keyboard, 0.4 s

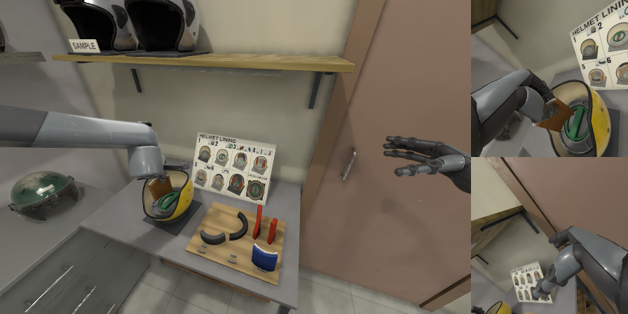R 384 228 347, -87 23 44, 43 -10 90, 96, tips 17 -13 122, 29 106 123, 6 107 125, -18 107 121. L -258 403 477, -12 97 22, 37 25 -90, 7, tips 17 -34 123, 25 -58 124, 6 -57 125, -14 -43 56. Base. Camera 612, 0 55 83, 100 0 0

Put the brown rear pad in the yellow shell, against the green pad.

L> a4 f16 w50 i1 e20 l2 x7
